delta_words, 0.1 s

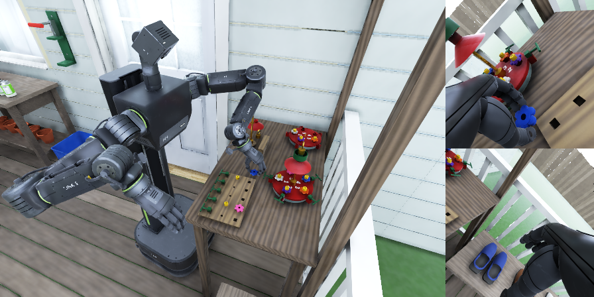R -150 526 367, 0 100 0, 95 0 -33, 81, tips 13 -10 103, 18 89 104, 3 90 105, -11 90 102, -24 88 86. L 136 710 732, 3 100 -2, -90 3 43, 31, tips 13 -18 104, 20 -62 105, 5 -61 105, -8 -34 49, -18 -34 44. Base. Camera 774, 0 62 78, 100 0 0

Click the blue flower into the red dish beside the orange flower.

R right 1 up 1 away 1 tipaway 0t500500500i500500500r500500500 L right 50 up 15 away 42 ccw 7 close 15t501491498i500504499m500504499r500499499l500499499 B500500500
